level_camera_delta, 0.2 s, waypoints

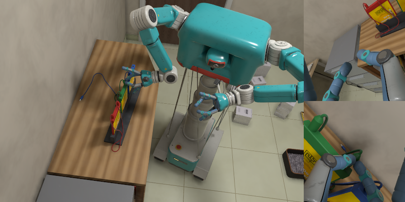R -60 994 917, -97 25 -3, -4 -2 100, 0, tips 0 -7 121, 92 0 112, 0 7 121, -93 0 112. L 255 930 720, -95 21 -23, -24 0 97, 16, tips 0 15 123, 96 0 108, 0 -15 123, -96 0 108. Base. Camera 1196, 5 78 63, 100 -6 0

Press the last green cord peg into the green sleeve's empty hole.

R499500500500500500515t500493502i505500496m500508502r497500497 L500500500t500500500i499500500m500500500r500500500 B500500500
